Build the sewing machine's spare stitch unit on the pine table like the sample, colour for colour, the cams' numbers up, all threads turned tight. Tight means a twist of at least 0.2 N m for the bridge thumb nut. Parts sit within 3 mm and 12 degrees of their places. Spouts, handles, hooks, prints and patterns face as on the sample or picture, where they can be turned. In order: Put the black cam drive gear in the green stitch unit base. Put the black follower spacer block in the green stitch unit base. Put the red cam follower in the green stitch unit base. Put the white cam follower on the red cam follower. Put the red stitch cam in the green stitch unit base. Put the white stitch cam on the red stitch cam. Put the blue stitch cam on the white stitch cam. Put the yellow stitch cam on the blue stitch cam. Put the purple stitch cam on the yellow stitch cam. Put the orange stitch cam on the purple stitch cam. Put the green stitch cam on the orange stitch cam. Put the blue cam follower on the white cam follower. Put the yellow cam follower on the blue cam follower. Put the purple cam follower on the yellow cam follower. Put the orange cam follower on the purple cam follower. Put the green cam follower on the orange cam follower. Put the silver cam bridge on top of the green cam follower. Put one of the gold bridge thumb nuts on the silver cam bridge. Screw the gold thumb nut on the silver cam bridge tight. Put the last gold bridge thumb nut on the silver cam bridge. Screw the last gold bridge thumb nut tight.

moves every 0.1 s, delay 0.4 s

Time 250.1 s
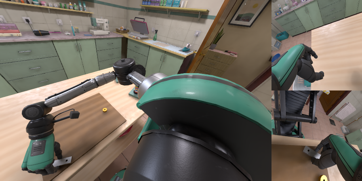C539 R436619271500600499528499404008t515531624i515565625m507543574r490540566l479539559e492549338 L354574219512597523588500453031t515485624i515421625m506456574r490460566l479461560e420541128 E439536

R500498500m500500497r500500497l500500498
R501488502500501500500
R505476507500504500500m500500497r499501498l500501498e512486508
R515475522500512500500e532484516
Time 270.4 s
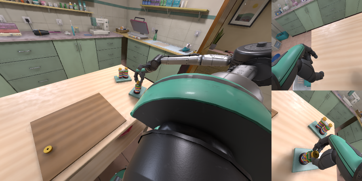C539 R512593388500600500439500579020t514529624i524564625m506565625r490543556l478542551e586517314 L354574219512597523588500453031t515485624i515421625m506456574r490460566l479461560e420541128 E439536

R499500500500461500500m500502500
R499499501500455501500r500500501l500500501
R500499501500450501500t500499500r500499504l501498503
R500500501500446500500m500501500r500497505l500499503
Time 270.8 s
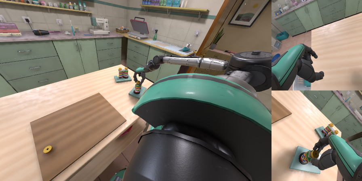C539 R512593388501600499417501556025t515527624i524567626m506567625r490543556l478542551e587523315 L354574219512597523588500453031t515485624i515421625m506456574r490460566l479461560e420541128 E439536

R500500501500444500500r500498506l501498505
R500500501500443500500r500499503l500499503
R500500500501443499500r500500502l500500503
R500500500501447499500t500503500i500497500m500498500r500500504l500500503
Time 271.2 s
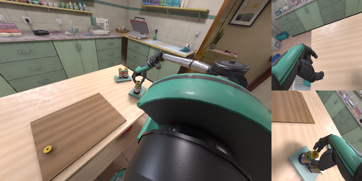C539 R512593388500600500400500491029t515525624i524569626m506569625r490542558l478541553e582533323 L354574219512597523588500453031t515485624i515421625m506456574r490460566l479461560e420541128 E439536

R500500500500466499500t500505500i500494500m500496500
R500501500499486499500m500496500
Rt500501500i500499500m500498500
R501501500500505499500t501507498i499497499m500498499r500500499
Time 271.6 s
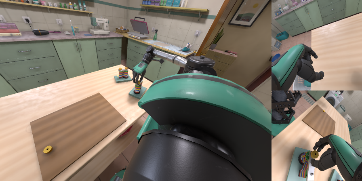C539 R512593388499600500439499420030t515525624i524569626m506570625r490540563l478540557e566536337 L354574219512597523588500453031t515485624i515421625m506456574r490460566l479461560e420541128 E439536

R501501500501524499500t502514496i498493498m500495498r500500497l501500498
R501500500501543499500t502519494i498490497m500493497
R501500499500553500500r500500497l501500497e544497470
R501500499500557500500i499488497m500493498r500500497
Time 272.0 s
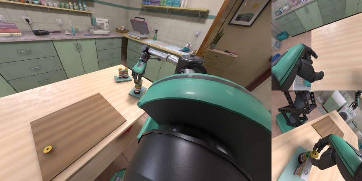C539 R512593388499600499457499410023t515528624i524566626m506566625r490540566l478539559e558537341 L354574219512597523588500453031t515485624i515421625m506456574r490460566l479461560e420541128 E439536

R500500499500558501500t504517495r500500497l500500498
R500500498500557501500t505517495r500500497l500500498
R500500498500553501500i498490497m500495498r500500497l500500498
R500500499500549500500t506514496i498492497m500496498l500501498
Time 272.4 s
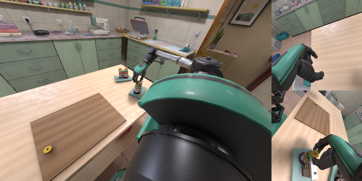C539 R512593388501600500412501452019t513531623i524565625m506564624r490540563l479540557e570536334 L354574219512597523588500453031t515485624i515421625m506456574r490460566l479461560e420541128 E439536

R500500499500543500500t506512497i498493498m500497499r500501498l500501498e509472481
R499500498501537500500t505510497i498494498m500498499l500501498
R499500498501532500500r500501498l500501498e497473494
R499500499500527500500t503508498i499494498
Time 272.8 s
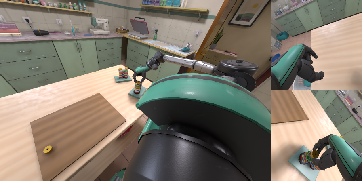C539 R512593388501600499404501530018t512530624i524564626m506563624r490540559l479540554e584531320 L354574219512597523588500453031t515485624i515421625m506456574r490460566l479461560e420541128 E439536

R498500499500517501500t501503500i500498500m500499500r500500501l500500501
R498500499501505500500t500499500i501500500m500501500
R499500499500490500500i500502500
R500500499500478500500t501499500i500502500m500502500
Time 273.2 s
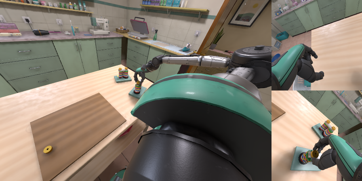C539 R512593388501600499432501573020t514530624i524565625m506564624r491541557l478541551e586519314 L354574219512597523588500453031t515485624i515421625m506456574r490460566l479461560e420541128 E439536

R500500500500471500500t501498500i500503500m500502500
R500500501500467500500t501497500i500503500m500503500
R499500501500461500500
R500499500500455501500r500500502l500500502
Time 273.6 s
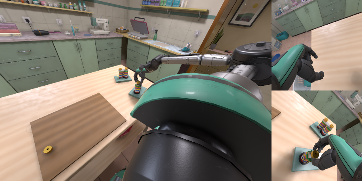C539 R512593388500600499432501573023t513528624i524567625m506566624r491541558l478541553e585517314 L354574219512597523588500453031t515485624i515421625m506456574r490460566l479461560e420541128 E439536

R500499500500449501500t501499500r500499504l500500503
R500500501501445500500m500501501l501498505
R499500501501444500500r500498503
R500500501500444500500r500500502l501499503
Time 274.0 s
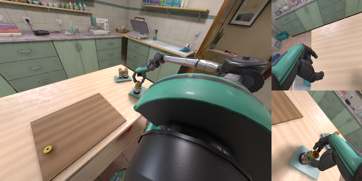C539 R512593388501600499404501529029t514525624i524570625m506569624r491541558l478541553e586527317 L354574219512597523588500453031t515485624i515421625m506456574r490460566l479461560e420541128 E439536

R500500501500443499500r500500502l500500502
R500500500500447499500t500501501i500497500m500497500r499501503
R500500500500465499500t500503501i500494500m500495500
R501500500500485499500t500504500m500495500
